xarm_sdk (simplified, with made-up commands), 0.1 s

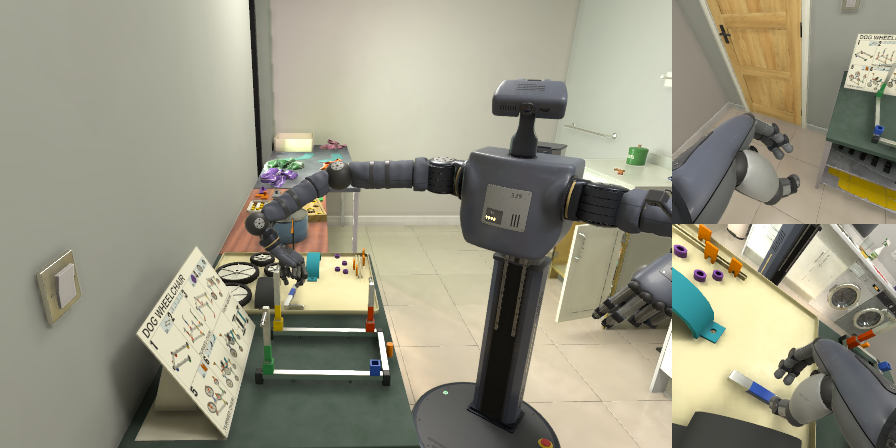R 447 -524 859, 2 0 -100, -55 84 -1, 22, tips 15 28 125, 24 65 125, 6 65 125, -10 40 66, -22 39 59. L 512 330 1126, -5 -50 -87, -100 9 0, 28, tips 15 -25 125, 24 -69 126, 6 -68 125, -10 -40 66, -21 -39 59. Base. Camera 1316 401 1523, -71 -61 -35, -65 76 1
right.set_servo_cartesian([447.3, -524.1, 859.3, -179.5, 0.8, -146.8])
right.set_gripper_position(194)
right.move_thumb(14.8, 28.3, 124.7)
right.move_index(24.0, 65.4, 125.2)
right.move_middle(6.0, 65.1, 125.4)
right.move_ring(-9.9, 40.0, 65.9)
right.move_little(-21.6, 39.4, 59.3)
left.set_servo_cartesian([511.6, 330.1, 1126.5, 179.8, -29.9, -95.1])
left.set_gripper_position(250)
left.move_thumb(14.9, -25.1, 124.6)
left.move_index(24.0, -68.7, 125.9)
left.move_middle(6.0, -68.0, 125.4)
left.move_ring(-9.7, -40.5, 66.4)
left.move_little(-21.0, -38.8, 59.2)
base.move(0.0, 0.0, 0.0)

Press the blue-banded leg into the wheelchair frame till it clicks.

right.set_servo_cartesian([447.6, -528.5, 858.5, -179.7, 0.0, -146.8])
right.set_gripper_position(192)
right.move_thumb(14.8, 28.2, 124.7)
right.move_index(24.0, 65.5, 125.6)
right.move_middle(6.0, 64.7, 125.6)
right.move_ring(-10.0, 40.1, 65.8)
right.move_little(-21.1, 39.4, 58.7)
left.set_servo_cartesian([510.8, 330.6, 1126.7, 179.8, -29.9, -95.2])
left.set_gripper_position(251)
left.move_thumb(15.1, -25.1, 124.6)
left.move_index(24.5, -69.2, 125.9)
left.move_ring(-9.8, -40.6, 65.9)
left.move_little(-20.7, -38.7, 59.1)
base.move(0.1, 0.0, 0.0)
